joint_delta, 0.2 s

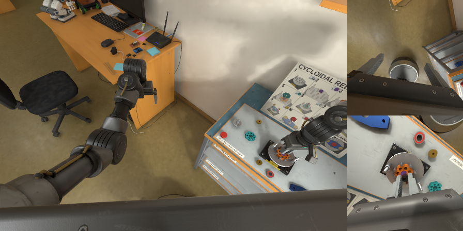R joints 69 74 -108 102 -53 -13 -62, 353 -521 87, 0 0 -100, 6 100 0, 17. L joints 38 -9 -12 68 3 -107 12, 621 121 148, 0 0 -100, 0 -100 0, 110. Torso joints 825. Base. Camera 121 -4 768, 55 -3 -83, -5 -100 0

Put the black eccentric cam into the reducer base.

R494497500493507500507483
